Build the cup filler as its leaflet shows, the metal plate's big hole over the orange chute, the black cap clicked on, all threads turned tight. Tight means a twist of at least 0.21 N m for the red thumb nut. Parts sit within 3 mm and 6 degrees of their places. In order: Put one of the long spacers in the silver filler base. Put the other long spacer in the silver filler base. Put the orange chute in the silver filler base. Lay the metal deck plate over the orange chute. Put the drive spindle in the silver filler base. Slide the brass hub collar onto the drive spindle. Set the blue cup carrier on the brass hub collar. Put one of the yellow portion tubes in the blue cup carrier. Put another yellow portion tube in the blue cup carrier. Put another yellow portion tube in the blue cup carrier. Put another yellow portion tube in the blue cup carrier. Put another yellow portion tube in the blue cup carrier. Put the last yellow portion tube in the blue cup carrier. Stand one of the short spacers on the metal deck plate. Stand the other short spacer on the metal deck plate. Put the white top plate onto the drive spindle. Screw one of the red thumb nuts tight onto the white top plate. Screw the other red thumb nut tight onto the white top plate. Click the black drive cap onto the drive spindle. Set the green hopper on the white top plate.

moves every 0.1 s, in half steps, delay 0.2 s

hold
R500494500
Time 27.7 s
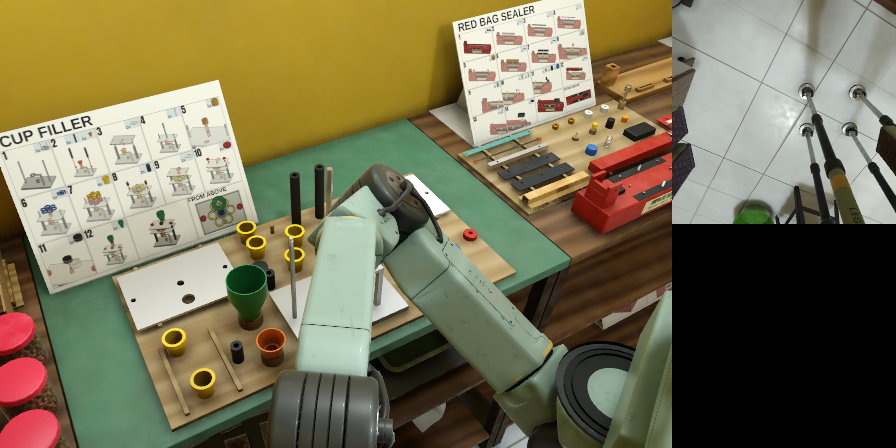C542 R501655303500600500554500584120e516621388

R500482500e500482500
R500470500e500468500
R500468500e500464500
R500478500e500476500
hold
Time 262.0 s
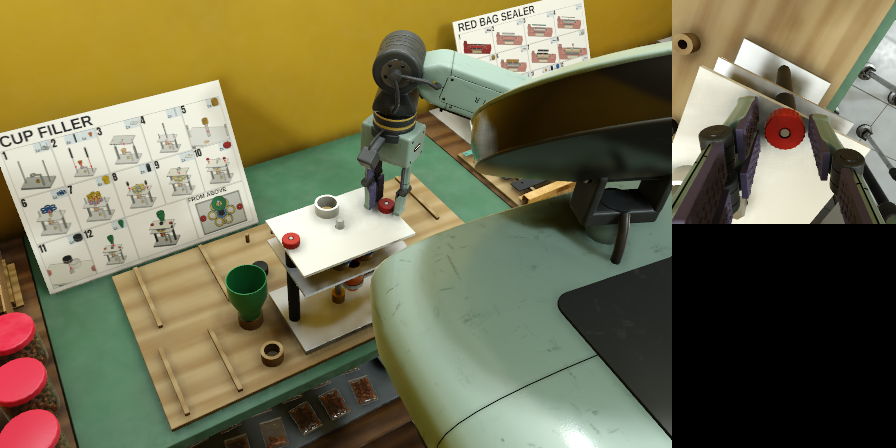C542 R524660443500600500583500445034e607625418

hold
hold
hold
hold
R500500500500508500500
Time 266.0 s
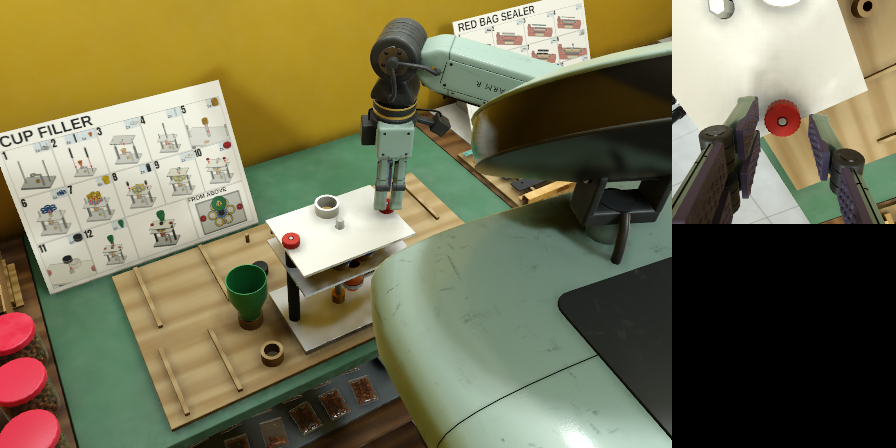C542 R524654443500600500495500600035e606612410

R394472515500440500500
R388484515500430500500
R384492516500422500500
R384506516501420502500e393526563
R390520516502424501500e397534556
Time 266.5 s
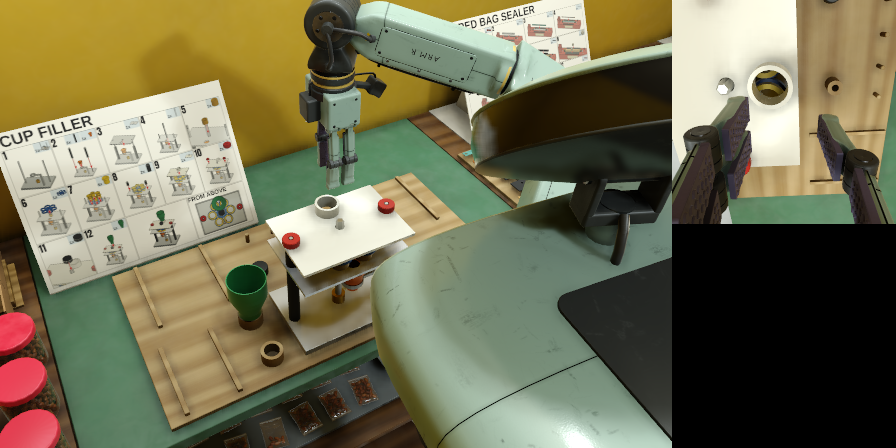C542 R498646446500600499450501587048e585610424

R398546514502428501500
R410568513502440501500
R434588510501464502500
R454604507501484502500
R476616505
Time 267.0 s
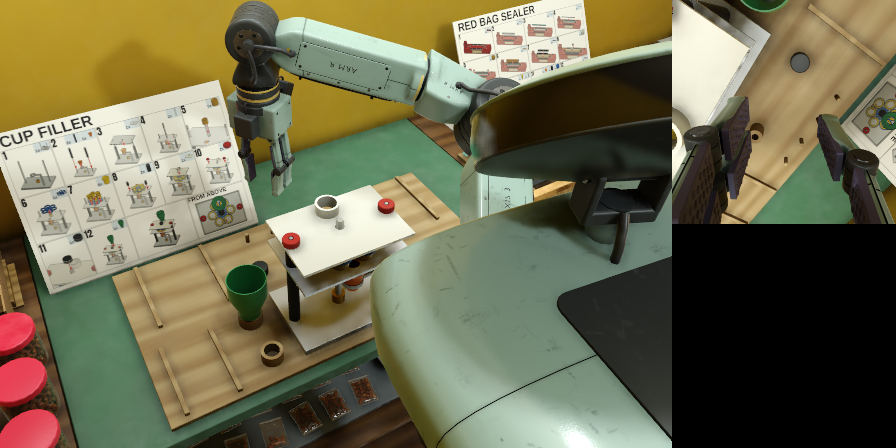C542 R472656450501600500409501542048e560618437

R492614502
R498614501
R500606500e511556516
R502586499
R502564499
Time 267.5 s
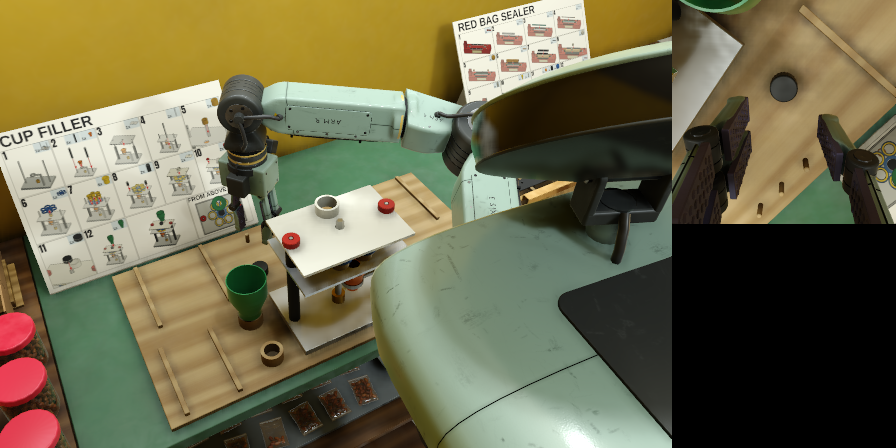C542 R468685450500600500408500539048e557631442

R500534500
hold
R500500500
hold
hold
hold
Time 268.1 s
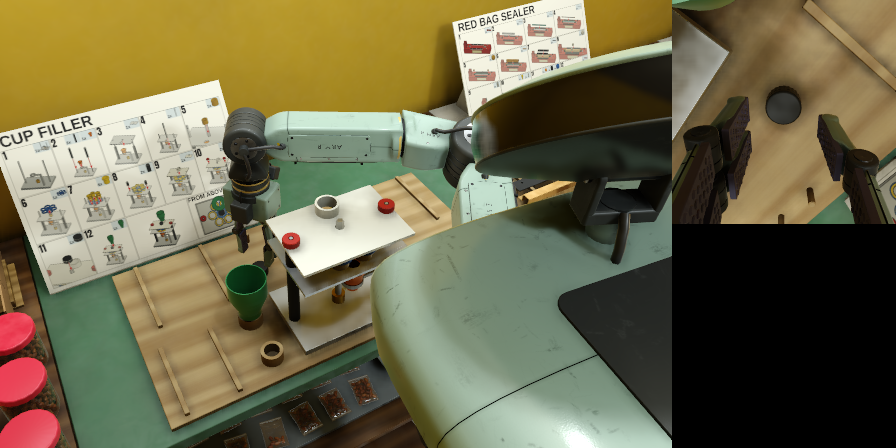C542 R468697450500600500408500539048e558638444

hold
R500502500
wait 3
R501512502
R502524501
R502534501
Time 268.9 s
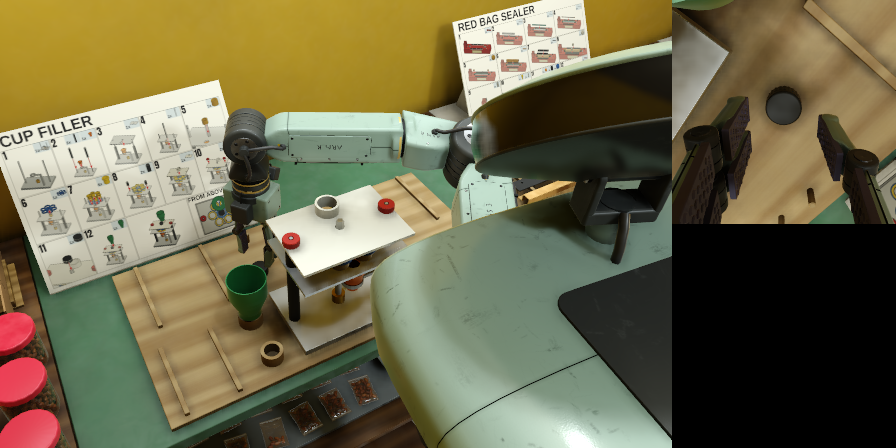C542 R468697450500600500408500539048e558638444

R500536500
R499538498
R500536500
R500522500
R500510500
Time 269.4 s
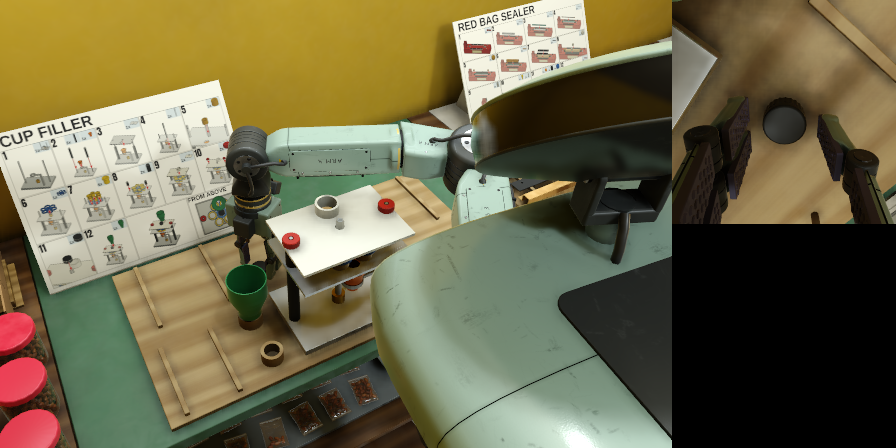C542 R468706450500600500408500539048e558642445

R500504500
hold
hold
R500498500500500500460
R500500500500500500460
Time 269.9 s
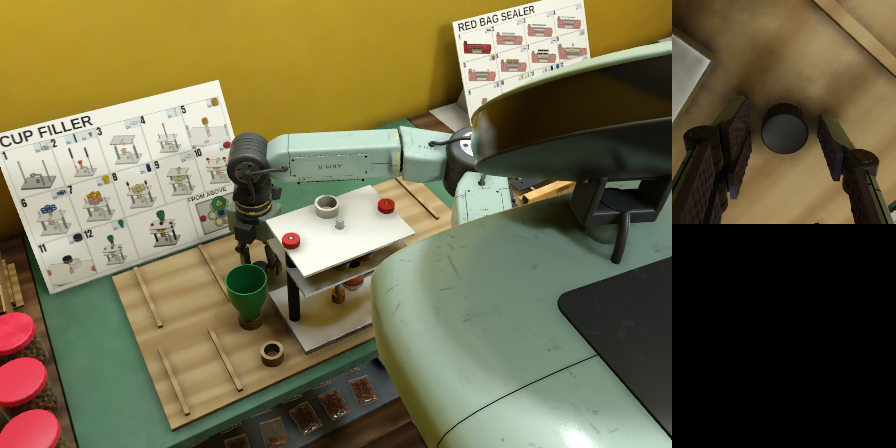C542 R468708451500600500408500539048e558644445

R500500500500500500460
R500500500500500500460
hold
hold
hold
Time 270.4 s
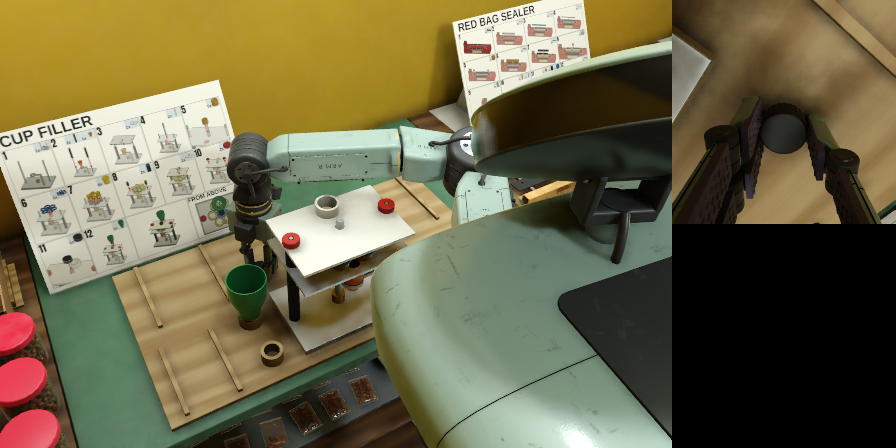C542 R468708451500600500408500539030e558644445

hold
hold
hold
R500478500
R500452500500498500500
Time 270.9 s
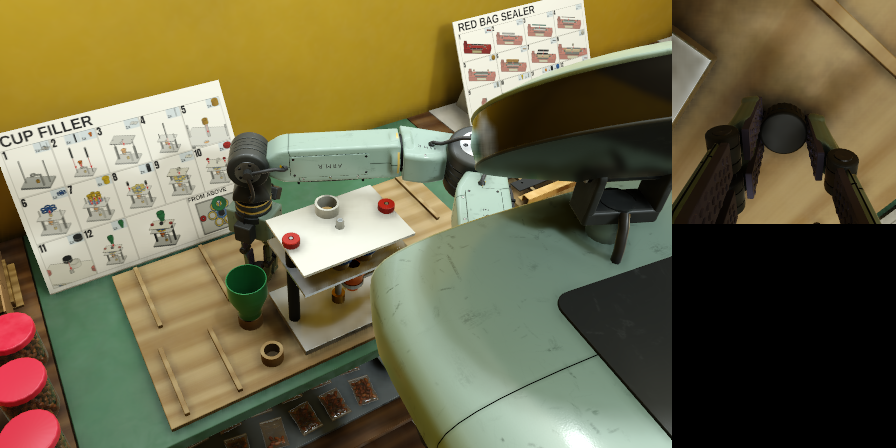C542 R468708451500600500408500539029e558644445

R502422499500494500500
R504406499500490500500
R505396496500486500500
R507394496499482498500e499456488
R510390493499480498500e499460488
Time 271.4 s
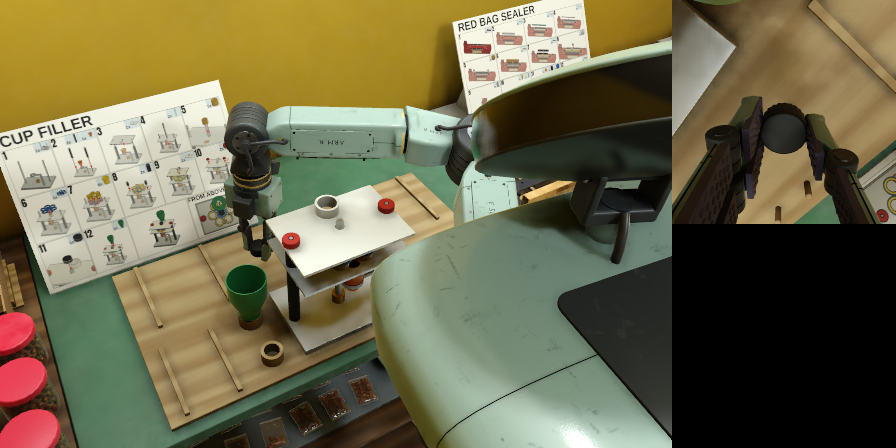C542 R469691450499600500406499534029e559637444

R516392491499480498500
R525396487500482500500
R534398482500482500500
R549410476499488498500
R564426468499494498500
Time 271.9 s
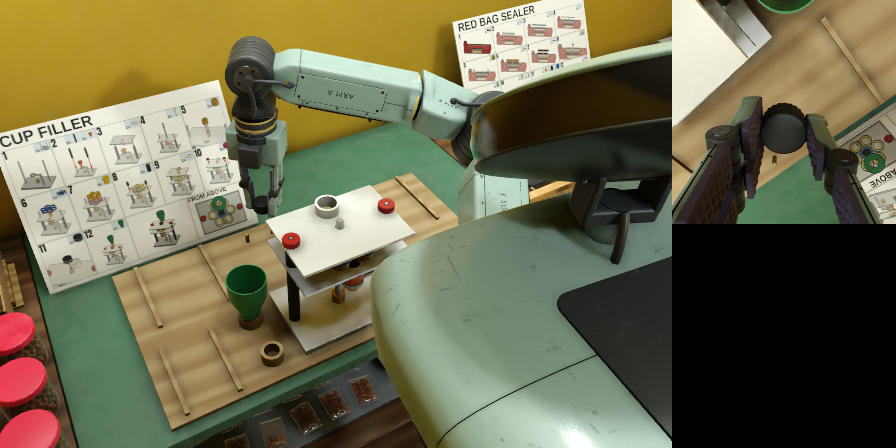C542 R473663448499600500402499518029e560625440

R582458460
R593488455
R595508455498500499500e589520477
R588516457e581528479
R565522465
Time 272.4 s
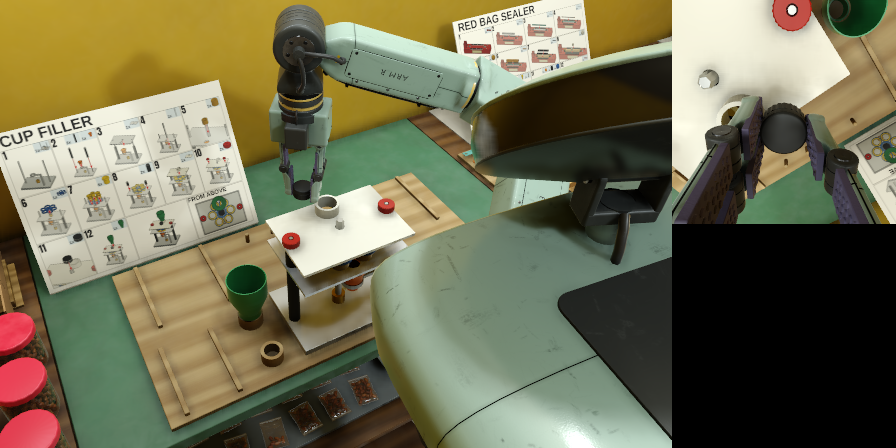C542 R493651439499600501401499514029e576619434

R542522478
R520516490
hold
hold
hold
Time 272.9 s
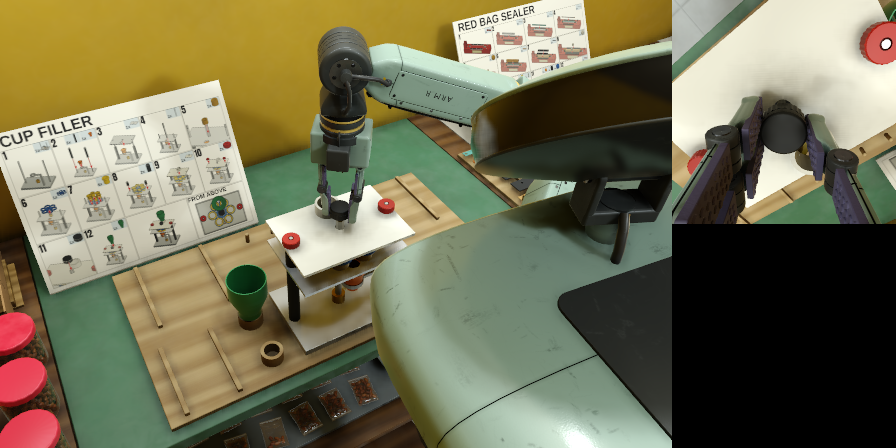C542 R505655433500600500401500514029e590624430

R501504498
R501506498
R501512498
R500518500
R500522500
R500522500
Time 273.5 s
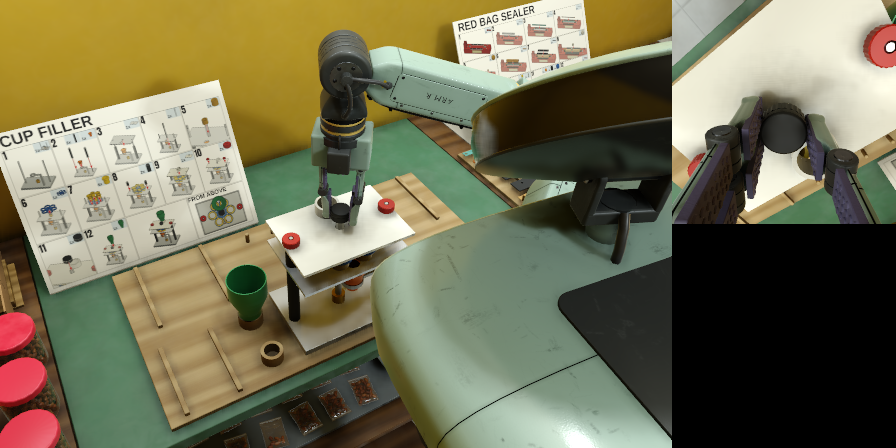C542 R505656432500600500401500514029e591625430

R500514500
hold
hold
R500512500
R500520500
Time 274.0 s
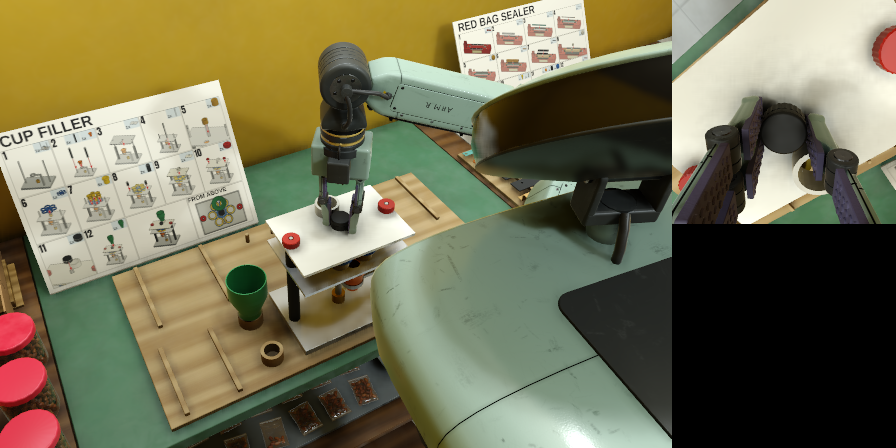C542 R505660432500600500401500514029e591626430

R500520500
hold
hold
R501510502
R501502502
R500500500
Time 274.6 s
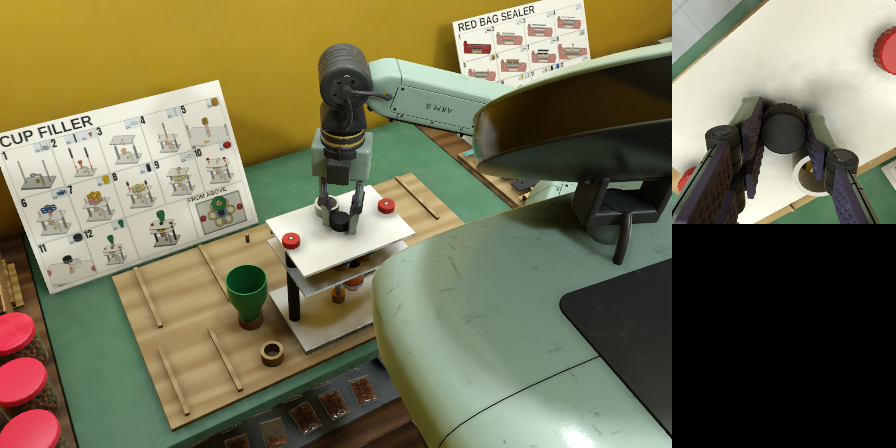C542 R505660432500600500401500514029e591627430

R500500500500500500512
hold
hold
hold
R500496500
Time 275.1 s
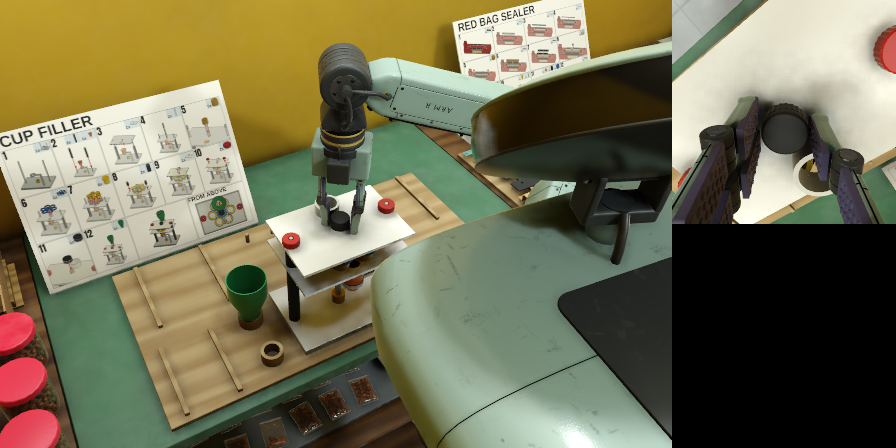C542 R505660432500600500401500514038e591627430

R500478500
R496456499500496500500
R479444493500480500500
R462444490500460500540
R449458487500436500500e444472514
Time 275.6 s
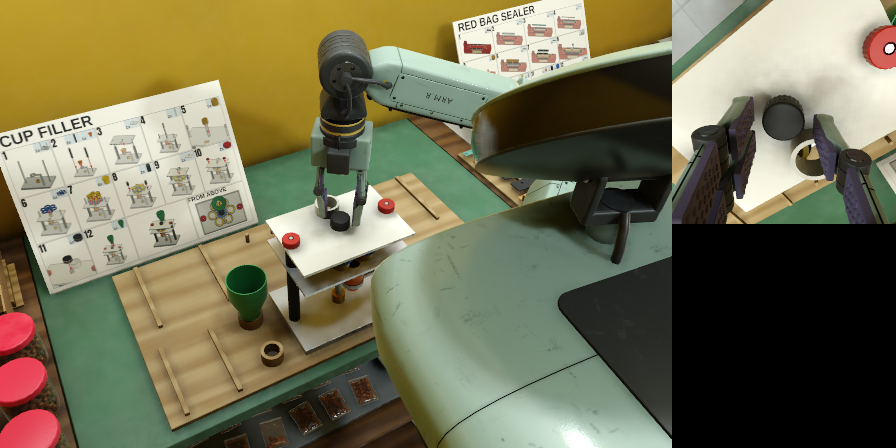C542 R505654432500600500401500511042e590624430

R444476486500420500500e441486519
R446488486500412500500e442498522
R449496487500412500500e447498519
R449498487500412500500e445504519
R451500487500412500500e448502515
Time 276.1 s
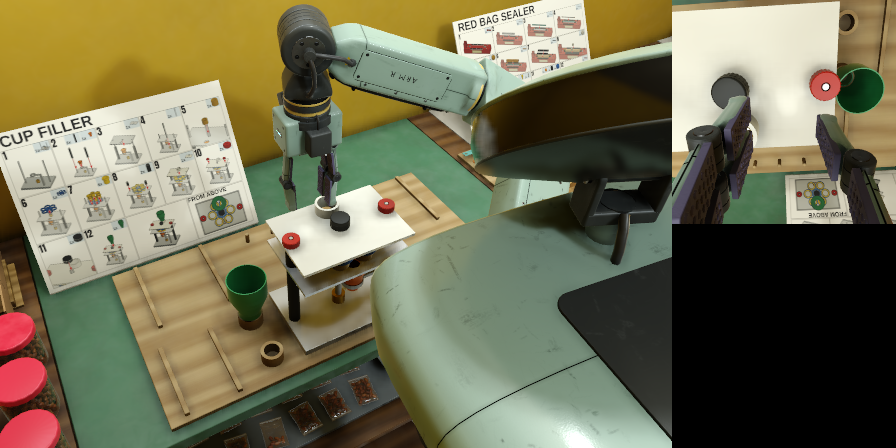C542 R492646428500600500414500449050e576620434

R451502487501414502500e451502512
R449506487501412502500e446510515
R444512486500414500500e447504511
R442524485500418500500e446504509
R444548485501442502500
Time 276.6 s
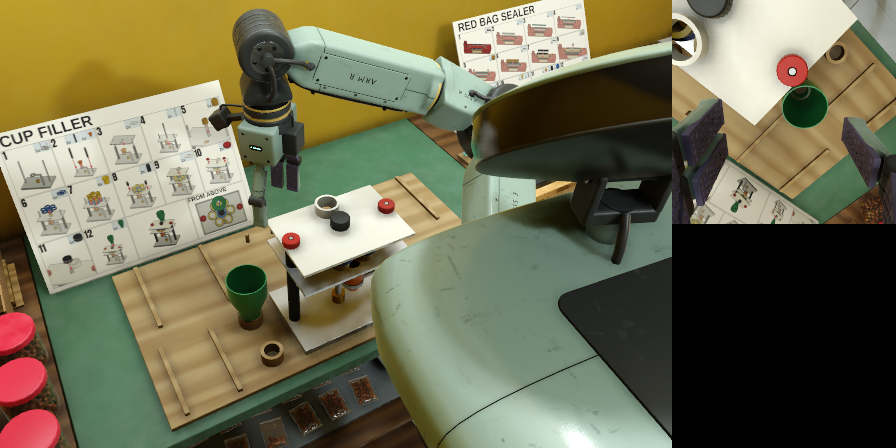C542 R479647425500600500476500403082e562621438

R448574485501466502500
R467598493
R487602497
R500590500
R502566499
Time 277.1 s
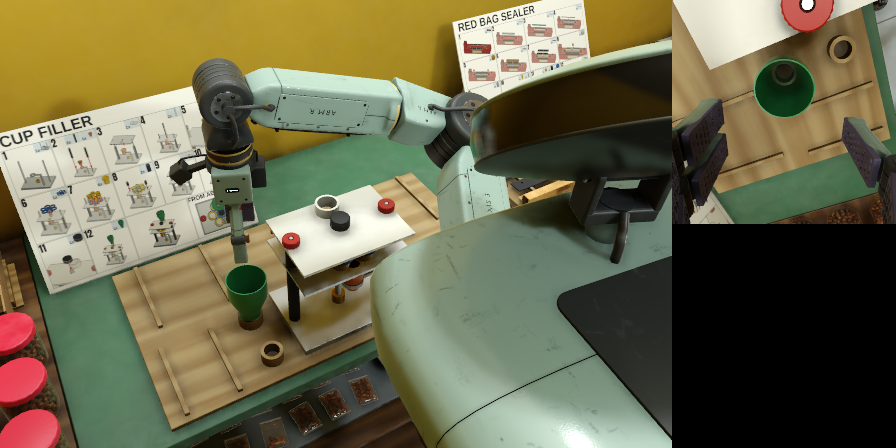C542 R467664422500600500513500401082e551627441

R500538500500500500500
hold
hold
hold
R502512499
R502526499
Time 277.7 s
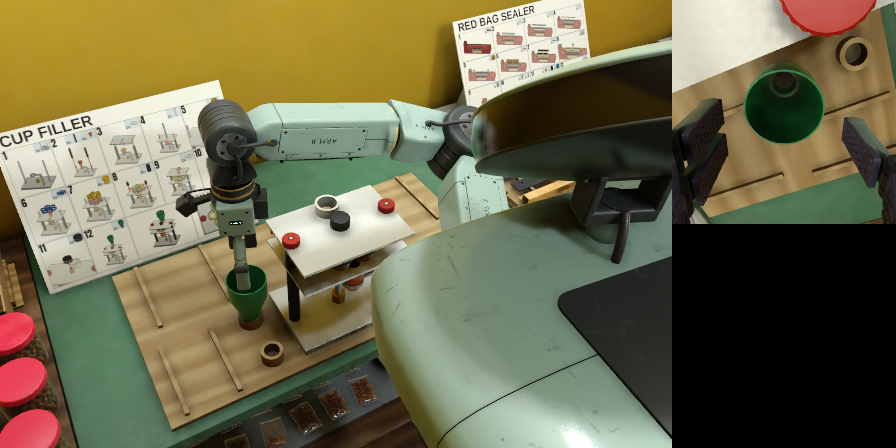C542 R466676422500600500513500401082e552634443

R502534501
R500534500
R500534500
R500536500
R500536500
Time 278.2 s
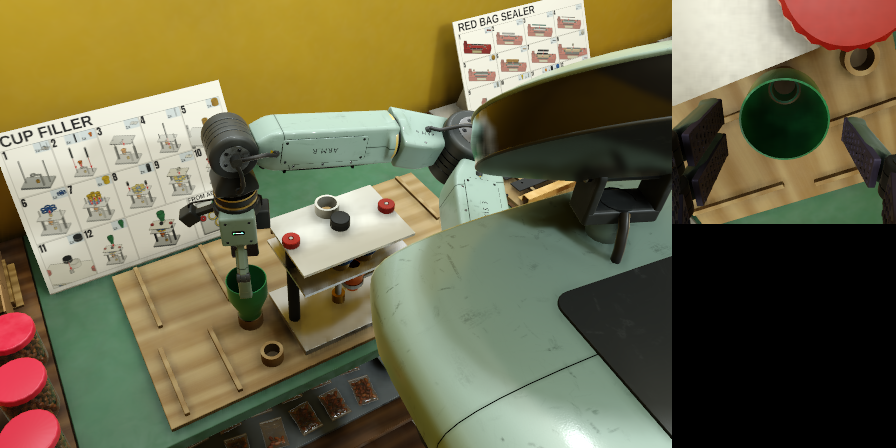C542 R467682422500600500512500401082e553636444

R500534500
R500524500
R500512500
hold
hold
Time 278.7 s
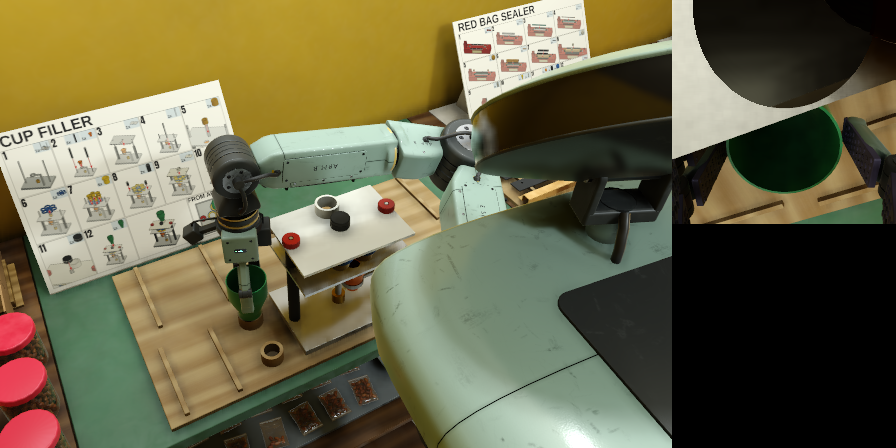C542 R467690422500600500512500401082e553640445

R500500500500500500460
R500500500500500500460
R500500500500500500460
R500500500500500500460
R500500500500500500460
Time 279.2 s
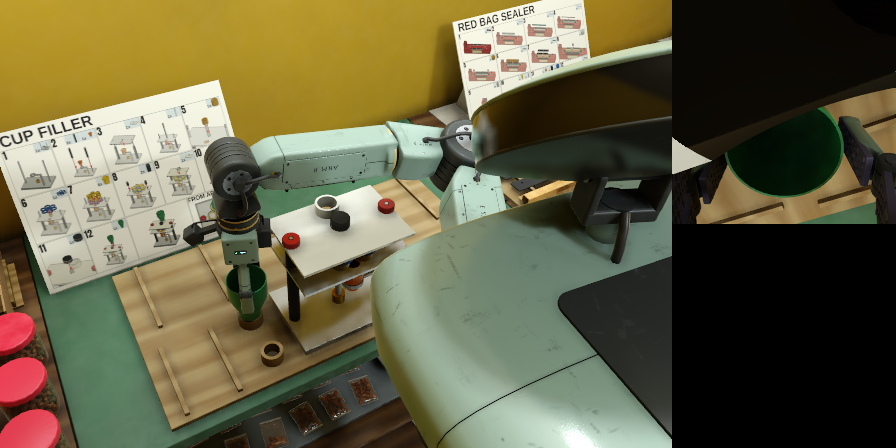C542 R467691422500600500512500401072e553641445

R500500500500500500490
R500500500500500500490
R500500500500500500490
hold
hold
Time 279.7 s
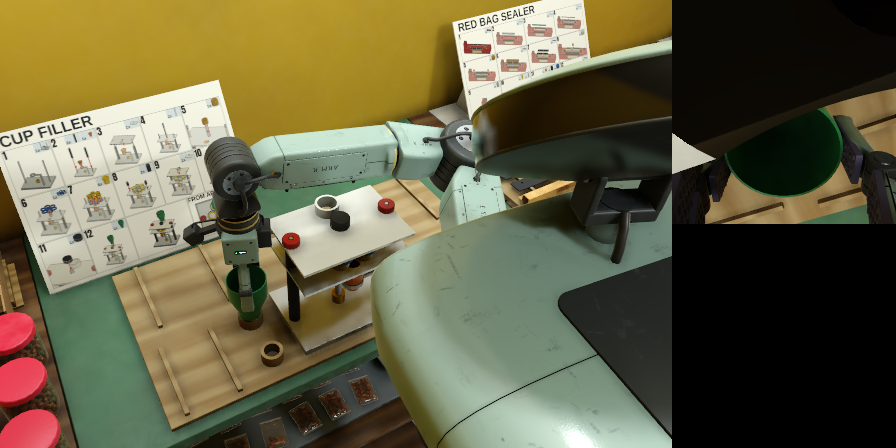C542 R467691422500600500512500401066e553641445

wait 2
R500478500
R500454500
R500430500
R500416500
R500400500e489458489
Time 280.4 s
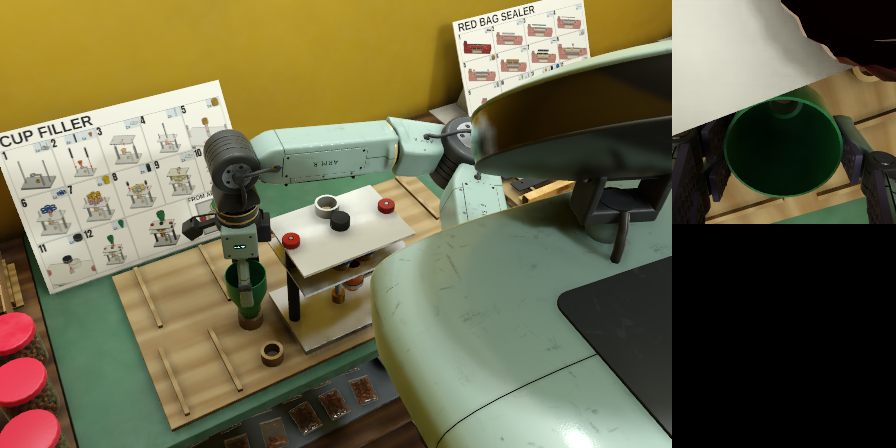C542 R467686422500600500512500401066e553638444

R500394500
R500390500
R502388501
R512392507
R530398517
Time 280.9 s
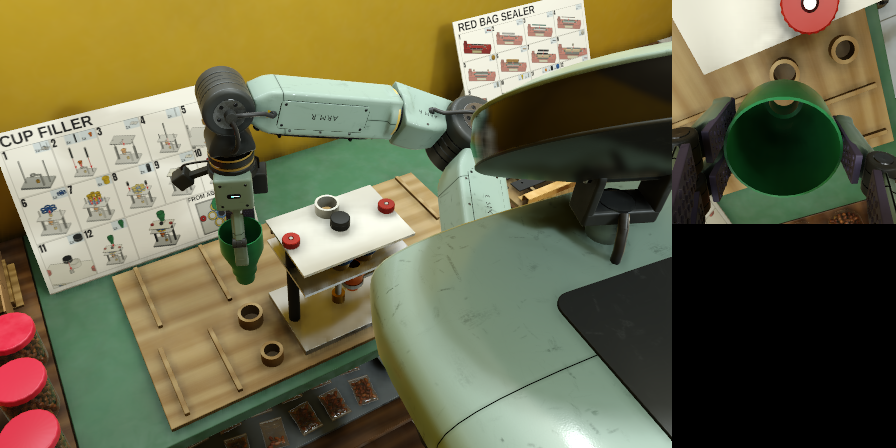C542 R467661422500600500512500401066e551627441

R552416531
R574438542
R587460550e578486482
R592474555e591482475
R592488553e590488473
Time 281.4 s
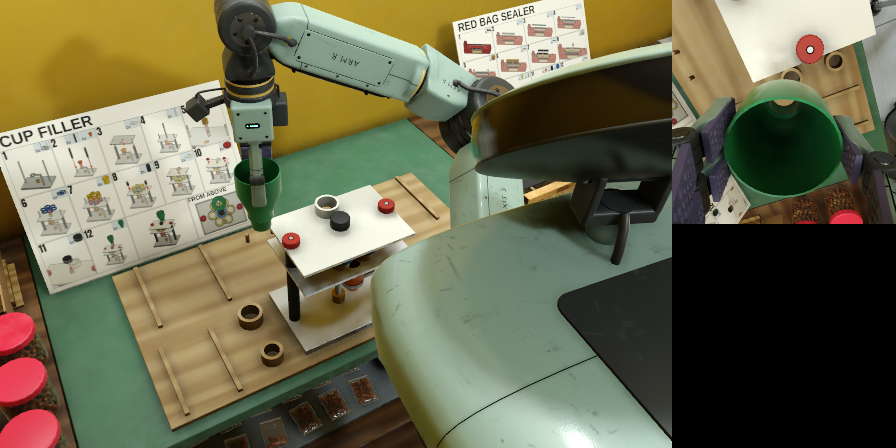C542 R477637428500600500512500401066e557617437

R584500547e580498475
R562516537e560510485
R535524521
R515520508
hold
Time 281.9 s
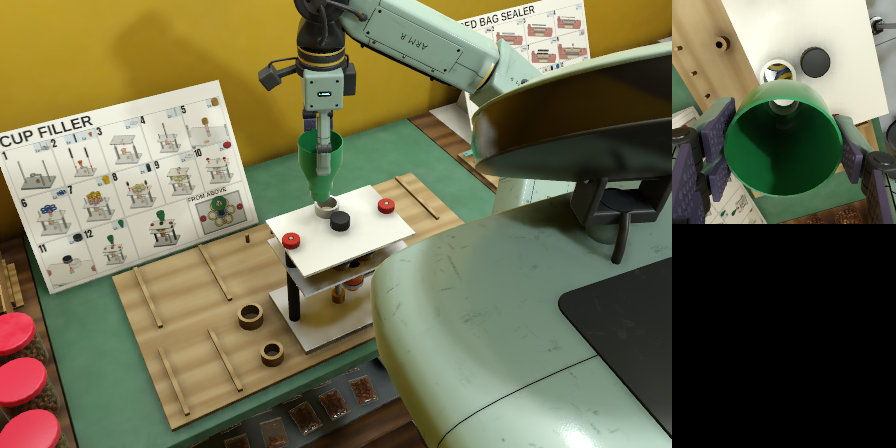C542 R498634440499600500512500401066e578616431

hold
hold
R498502501
R499506502
R501510502
R500512500
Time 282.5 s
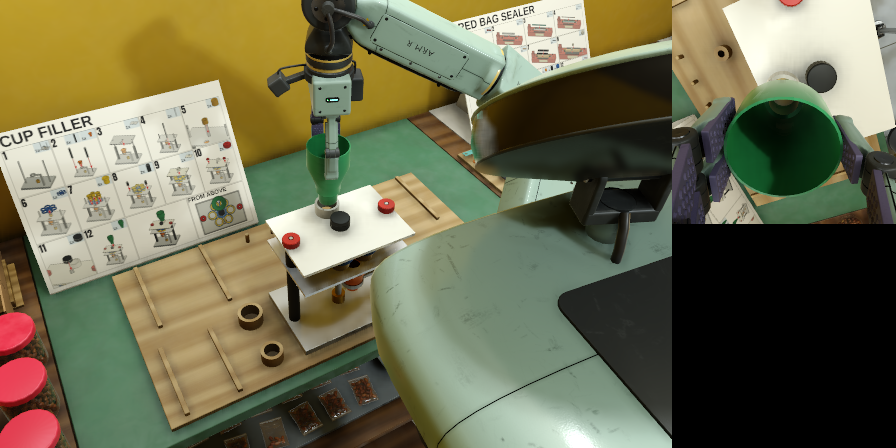C542 R500637441500600500512500401066e580617431

R500514500
R500514500
hold
hold
R500500500
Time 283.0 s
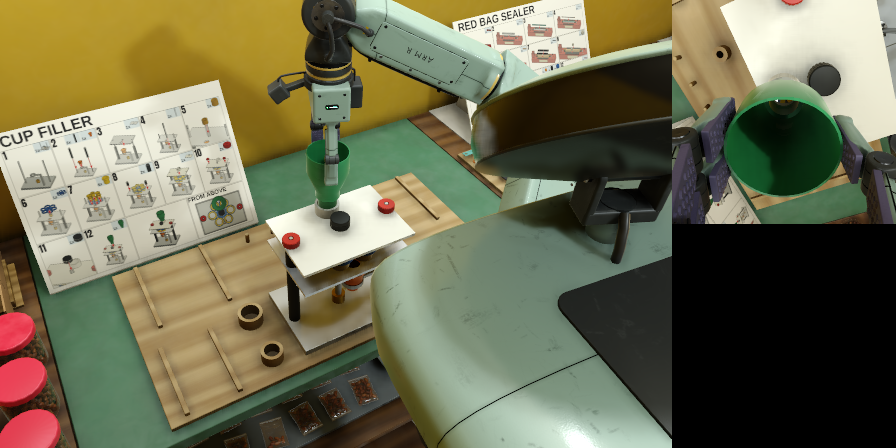C542 R500640442500600500512500401066e581619432

hold
R500502500
R500514500
R500526500e513500494
R500522500e512496492
Re507496494
hold
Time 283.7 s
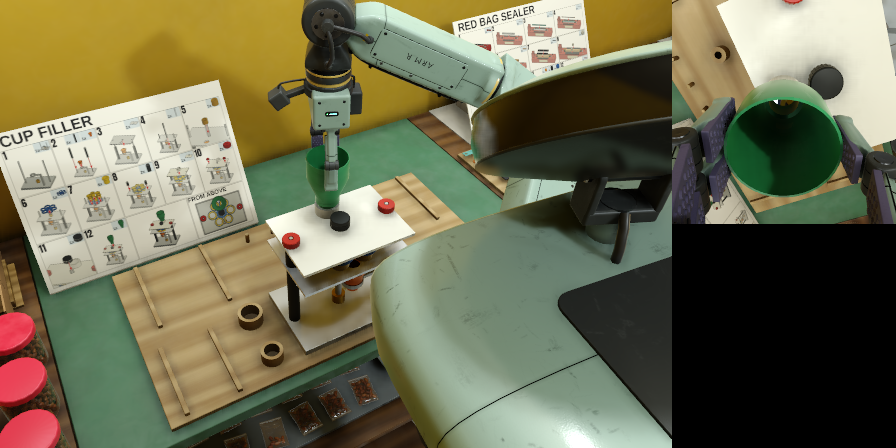C542 R500644442500600500512500401066e582620432

hold
R500502500500500500511
hold
hold
hold
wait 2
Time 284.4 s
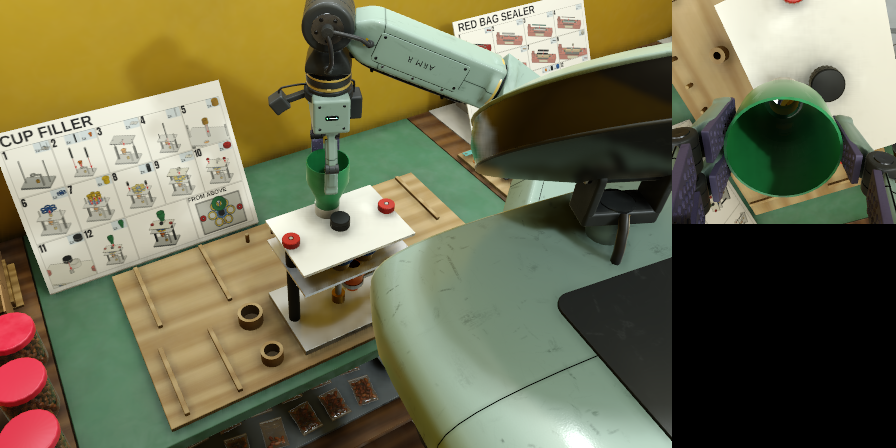C542 R500644442500600500512500401066e582619431

hold
hold
R500496500
R500480500
R500460500
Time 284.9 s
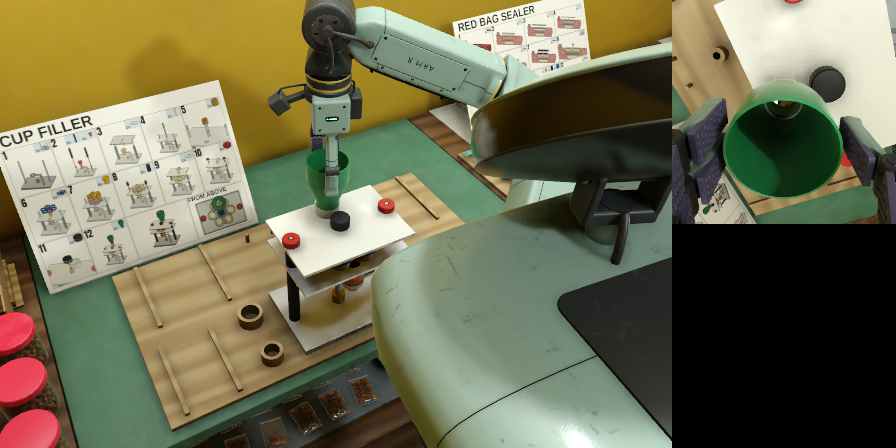C542 R500645442500600500512500401077e582619431

R501444498
R506436492
R522448475
R541466453e538480471
R559490436e561492464
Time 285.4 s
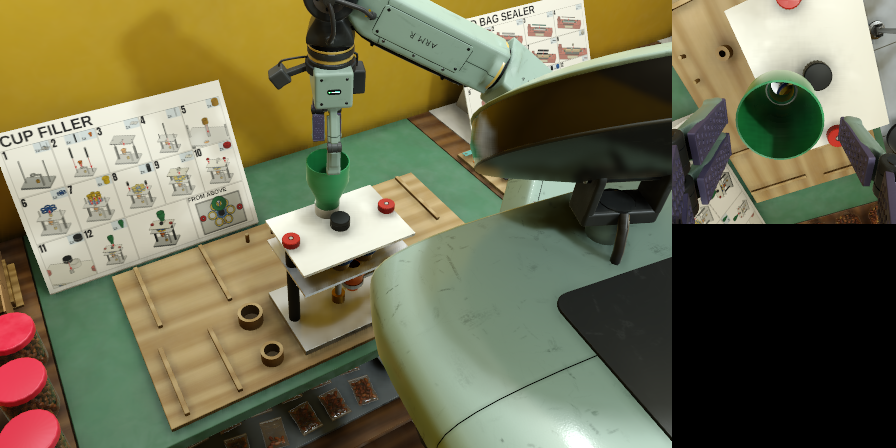C542 R501632440500600500512500401077e580614429

R566506425
R564520426
R561524429
R551522444
R538520458
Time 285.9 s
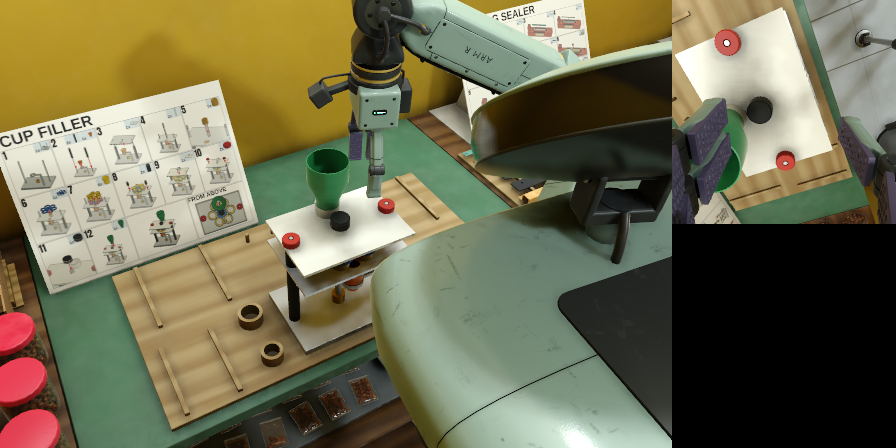C542 R516632423500600501512501401077e594613421

R519512478
R506506492
hold
hold
hold
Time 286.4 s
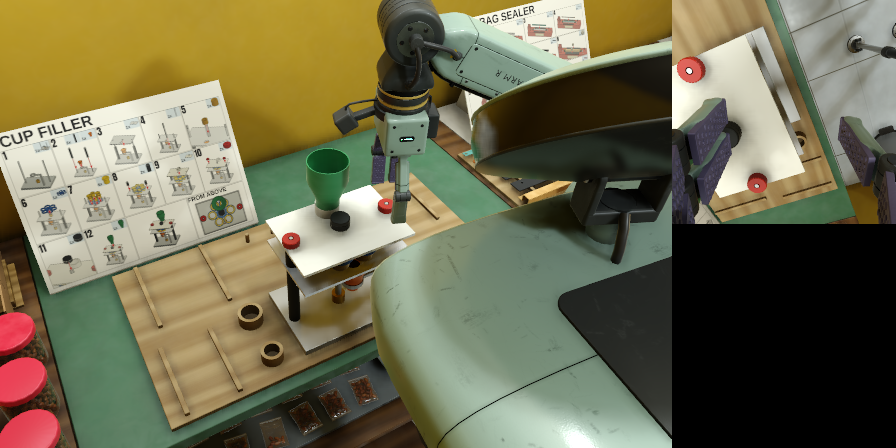C542 R523635416500600501512501401077e602617417

hold
hold
hold
hold
hold
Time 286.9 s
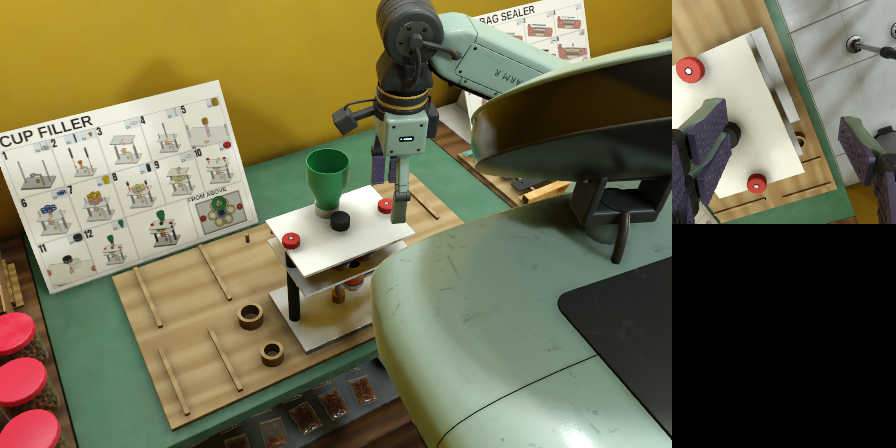C542 R523635416500600500512500401077e602617417

hold
hold
hold
hold
hold
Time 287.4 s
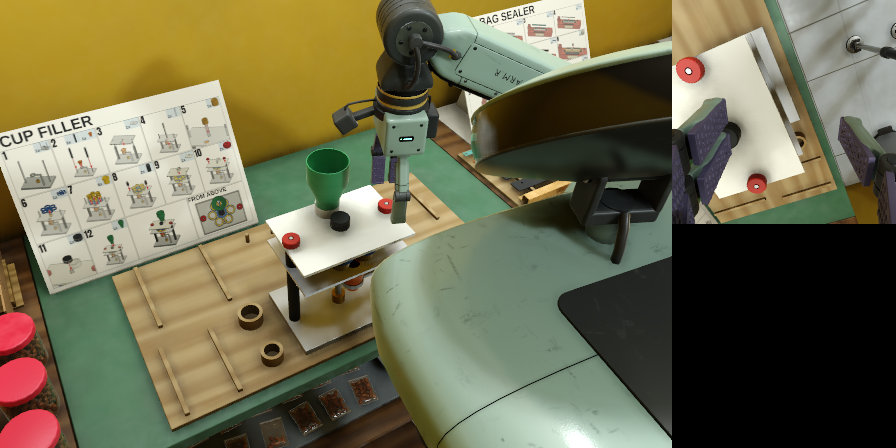C542 R523635416500600500512500401077e602617417

done
